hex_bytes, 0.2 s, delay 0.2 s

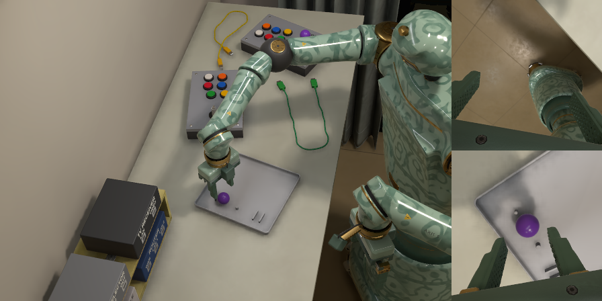R -119 1354 1052, 0 100 -1, 72 1 69, 50. L 206 1158 689, 0 100 0, -26 0 97, 110. Base. Camera 1426, -6 75 66, 100 8 0

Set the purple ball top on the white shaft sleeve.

80580C86E8008008008A8800800800800800800000800800800
